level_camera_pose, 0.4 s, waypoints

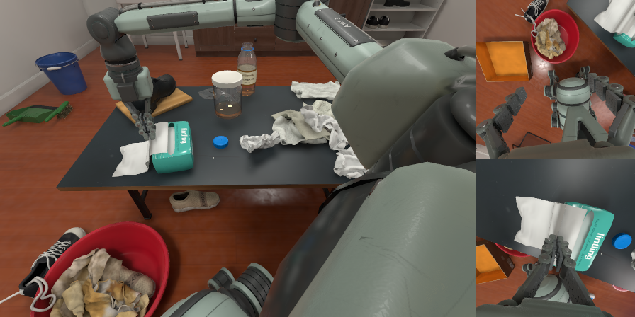R -236 343 441, 0 100 0, 98 0 22, 1. L -358 138 126, 0 100 0, 63 0 78, 116. Camera 426, 0 71 71, 100 0 0
R441586360500600500598500522001 L410534282500600500563500578116

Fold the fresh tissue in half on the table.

R438585360499600500598501522000 L410534282500600500562500578116
